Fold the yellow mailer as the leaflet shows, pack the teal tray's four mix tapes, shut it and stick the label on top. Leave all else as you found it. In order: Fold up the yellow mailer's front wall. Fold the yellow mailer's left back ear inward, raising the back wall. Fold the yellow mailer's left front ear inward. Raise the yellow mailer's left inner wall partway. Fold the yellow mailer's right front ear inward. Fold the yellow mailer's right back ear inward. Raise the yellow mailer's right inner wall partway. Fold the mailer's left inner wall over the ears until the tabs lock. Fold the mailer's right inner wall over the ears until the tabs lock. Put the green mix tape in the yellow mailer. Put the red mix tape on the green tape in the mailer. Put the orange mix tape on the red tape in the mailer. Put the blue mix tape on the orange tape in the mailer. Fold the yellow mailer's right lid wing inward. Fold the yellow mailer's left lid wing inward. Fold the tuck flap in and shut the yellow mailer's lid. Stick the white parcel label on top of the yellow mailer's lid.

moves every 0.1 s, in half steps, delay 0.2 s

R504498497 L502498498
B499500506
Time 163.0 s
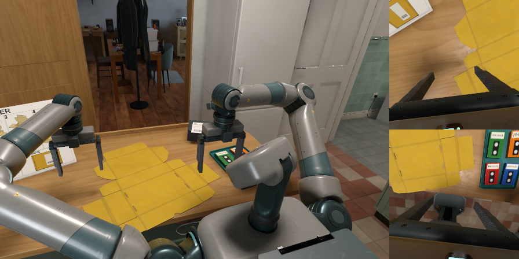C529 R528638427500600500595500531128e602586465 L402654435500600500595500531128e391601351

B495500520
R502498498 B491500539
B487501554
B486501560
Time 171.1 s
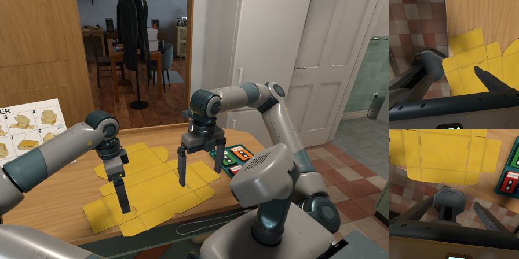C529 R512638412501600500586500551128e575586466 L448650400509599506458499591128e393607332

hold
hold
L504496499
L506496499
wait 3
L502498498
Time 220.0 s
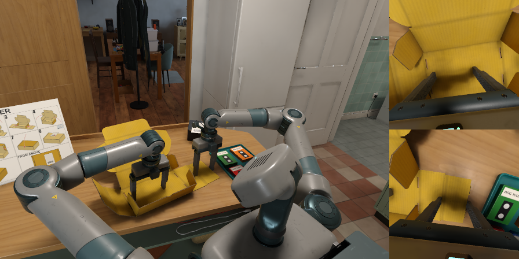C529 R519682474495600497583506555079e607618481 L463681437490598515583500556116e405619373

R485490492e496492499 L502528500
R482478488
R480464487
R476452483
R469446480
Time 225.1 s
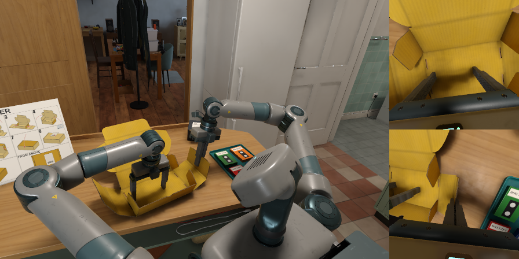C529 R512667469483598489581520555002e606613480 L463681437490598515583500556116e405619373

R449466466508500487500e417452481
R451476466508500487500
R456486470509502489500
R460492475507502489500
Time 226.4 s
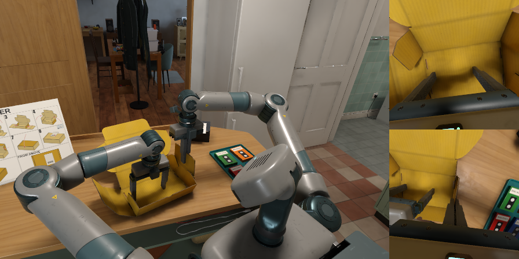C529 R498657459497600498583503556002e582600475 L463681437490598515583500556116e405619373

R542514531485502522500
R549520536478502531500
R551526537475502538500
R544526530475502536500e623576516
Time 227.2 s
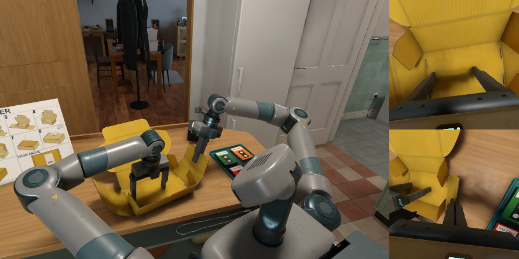C529 R509663467470593480577536552002e611616480 L463681437490598515583500556116e405619372

R531406522503500494500
R520408511502516488509
R496434497497542480500e466434484
R478456485492568473506e451428482
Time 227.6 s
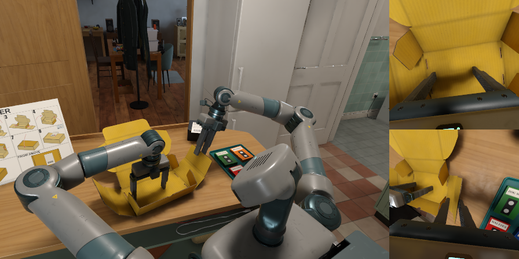C529 R514653470469593480577537551032e615615479 L463681438490598515583500556115e405619373

R467468478490582469500e441426480
R465478478488586471523e441434480
R463490483487588476500e447448483
R466506484483588482522e460462485
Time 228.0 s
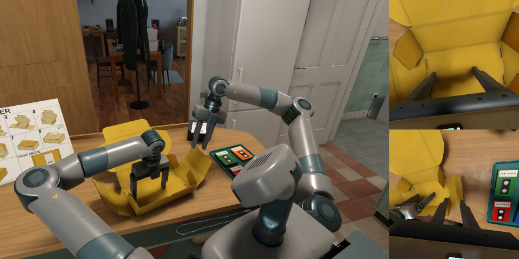C529 R511645468477596485595525518052e609604477 L463681438490598515583500556115e405619373

R464518489482590486500
R464526491482590488512
R463532493482590488500
R462534491483588490508
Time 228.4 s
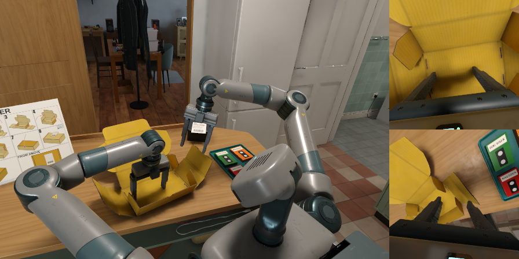C529 R505646466481597487594514467095e601596474 L463681438490598515583500556115e405619373

R462536491483584490500e475486493
R466540488487568494507
R468546484491544495500
R474550485494522497507
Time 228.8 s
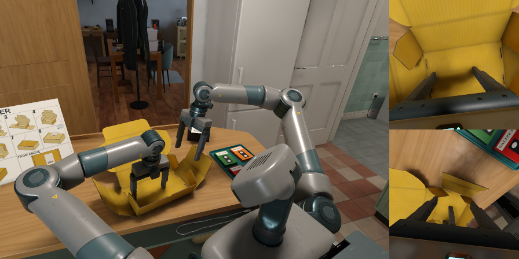C529 R499652465480597487567503426110e597594473 L463681438490598515583500556115e405619373

R483546490
R493536493496502497500
R501522490496498497500
R506516483494498497500
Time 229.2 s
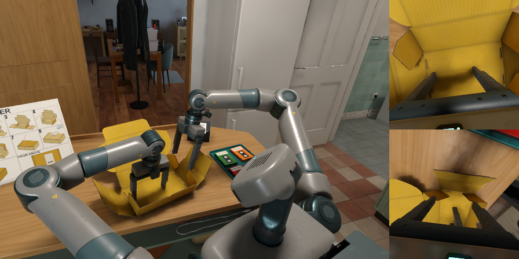C529 R495659463481597486555499417117e593594473 L463681438490598515583500556115e405619373

R509518479
R509522477496498497488
R507526479497500496500
R504526481500500498485 L497508496
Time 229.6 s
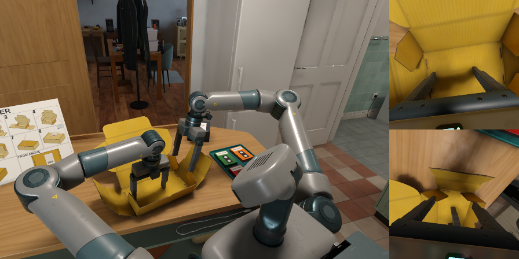C529 R496660460480597485556498417116e593595474 L463681438490598516583500556115e405619373

R501526490 L497474494
R499520492502500498488 L495428493
R499522492503500496500 L493376491
R501518492505500495496 L478354483498500498487e506426469
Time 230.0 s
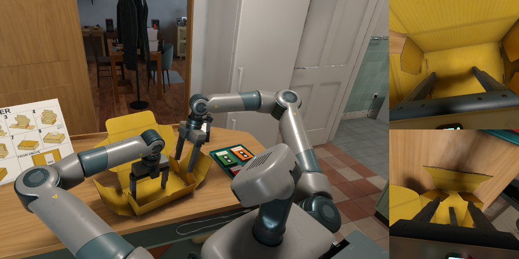C529 R496662458480597485556498417076e594596474 L463680437490598514583500556116e405619373

R501518492503500494500 L454364470496500497500e496436452
R501516494503500494497 L419390456489500493468e479458432
R499518494503500494500 L389416440485502492500e470464411
R499516494505500493497 L370434431482502488475e464476400
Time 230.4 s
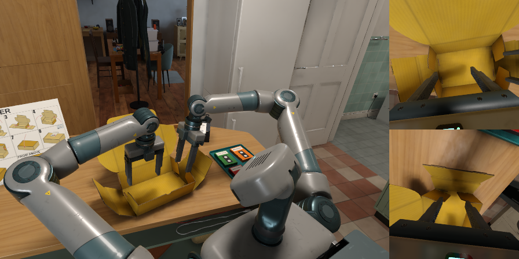C529 R496663458483598487556498417066e592595473 L458658435491599513583500556089e406608368

R499518494 L361444426484502488500e467474391
R499516494505500493500 L360460422488500485474e465492390
R499518496503500494500 L362482418494500487500e461516386
R501518496505500491494 L370518417502500486473e454548385
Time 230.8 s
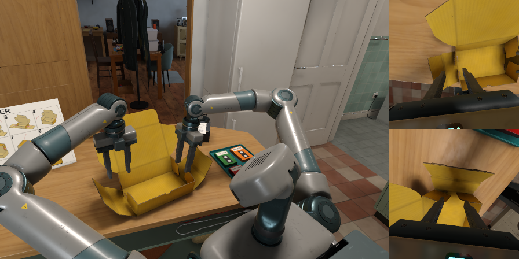C529 R495663458486598489556498417063e590593473 L437647424498600504584499555040e400603352

R501520496505500489500 L385556423506500487500e454572385
R502520498507500489496 L411594439507500489500e461582402
R502520498506500487500 L447624463505500491500e470580429
R502524498504500487495 L491620495503500496500
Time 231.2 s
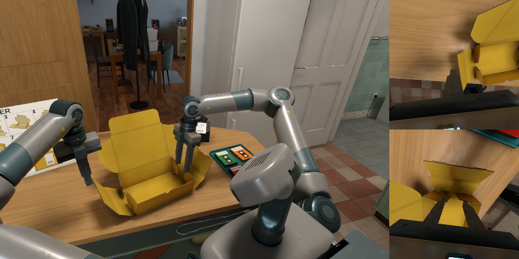C529 R495664457491599491556498417051e587592472 L416650411507600505583491555000e393608332

R504532497502500484500 L540592525
R504534497502500484495 L557554537
R506534499502500486500 L548524530
R504530499503500490485
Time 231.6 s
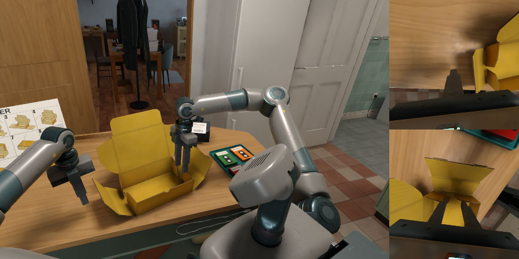C529 R495665457498600493556495417038e581591470 L414668410510599507583488554000e389619324

hold
hold
hold
hold
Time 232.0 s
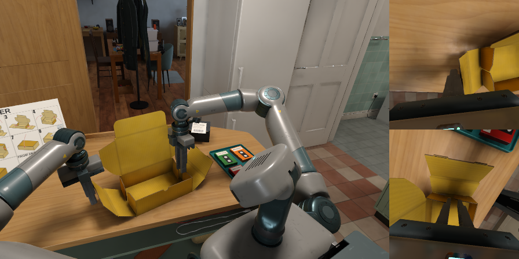C529 R495667457504600494556493417022e576591469 L418670413510599507583488554000e389620328

hold
L509492507498500502500
L518482516
L538470527497500506500
L551462536495500509500
L560462540493500511500e527454577
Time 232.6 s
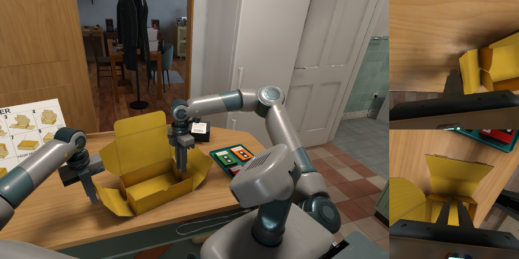C529 R495667457505600494556493417022e576591469 L419669414509599507583489555000e389619330

L562466542491500511500e531454581
L560472540491500511500e535454580
L555476537490500513500
L553480535490500513500
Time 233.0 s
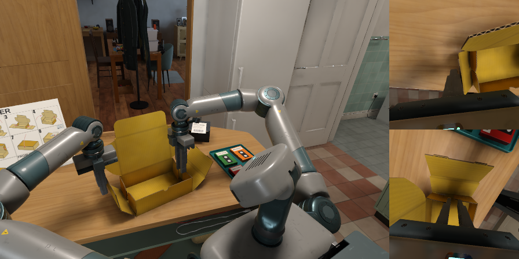C529 R495667457505600494556493417021e576591469 L428663420504600504583495555000e393612341

L551486534492500513500
R502516500496502499500 L544496528493500511500
R500512500491500495500e486512504 L535506522495500509500
R500510500489500493500 L526514517
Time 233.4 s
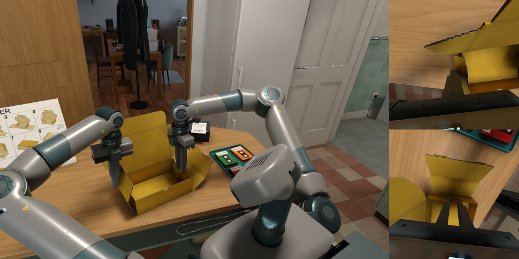C529 R495667457505600494556493417021e576591469 L437660425496600498583504555000e399606353

R500510500494500497506 L522522513
L517530510500500498500
L515536508501500496500
L513540506501500494500
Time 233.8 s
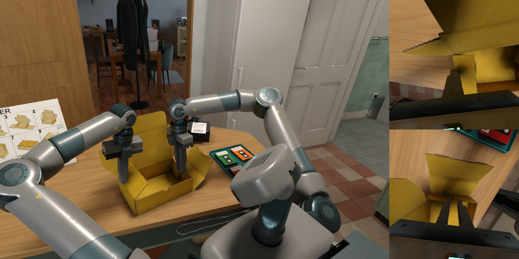C529 R495666457507599489555487418025e574592469 L442660429492600496583509555000e403604360

L511542505501500494500
L508540503
hold
hold
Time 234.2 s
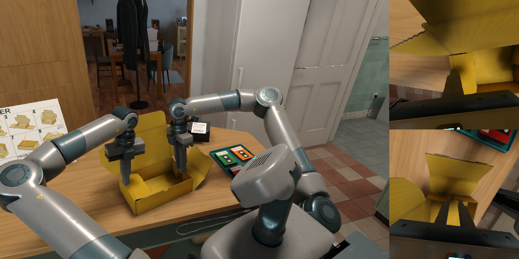C529 R495666457507599489555487418026e574592470 L444663430494600497583506555000e403606361

L500512498
L493498493501500496500
L480488485508500487500
R502514502 L466482470517500476500
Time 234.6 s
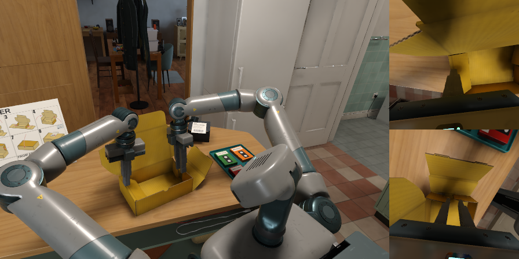C529 R495666457507599489555487418026e574592470 L444663430495600497583506555000e403606361

R502516502504500501500 L456484445529500458500e430556352
R502518502509500505500 L456492425539500444500e424582310
L467504434546500435500e433602303
R502518502 L480516458546502433516e453612329
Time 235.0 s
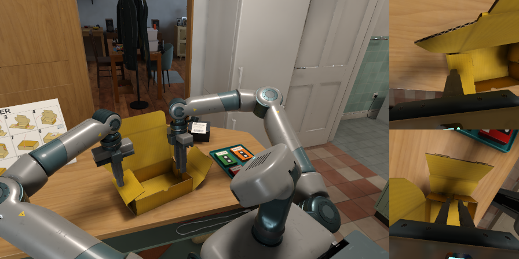C529 R494666457506599489555488418025e574592469 L439661425510599507583488555000e397610350

L505518495535500447500
L527518519522500465528
L547510532
L555506537
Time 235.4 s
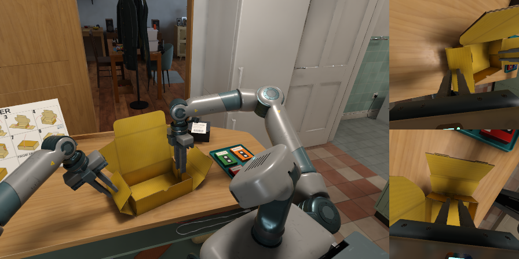C529 R494666457505600493556491417025e576591469 L435663418543586529572449547030e387626321

L555504537
L553504535497500504500
R506514501500500498500 L542506529487500522500e514460575
R506510501497500496500 L531512520473500542500e528430605
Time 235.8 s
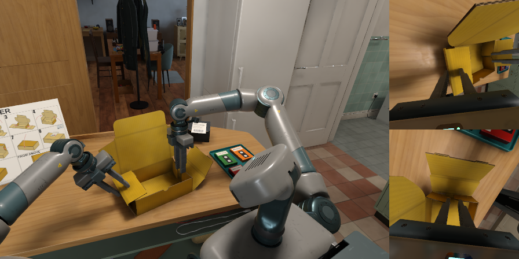C529 R494666457505600492556491417025e575591469 L444665424546583531569445546034e387629324

R506508501 L518522512461500558500e544412629
R506510501498500498506 L509534505456500562508e552416634
L500544500461500558500
R504512501 L496550497468500547497
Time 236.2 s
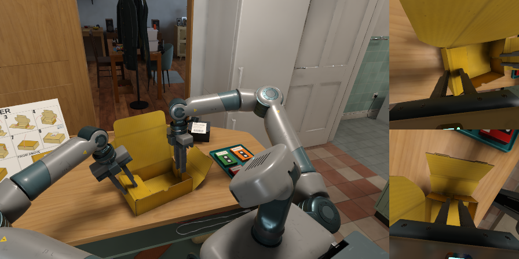C529 R494666457506599491555489417026e575591469 L448667427526595518579469552034e391620339

L491550493480500531500
L489546491490500517490
L488532489497500506500
L486516488500500502494
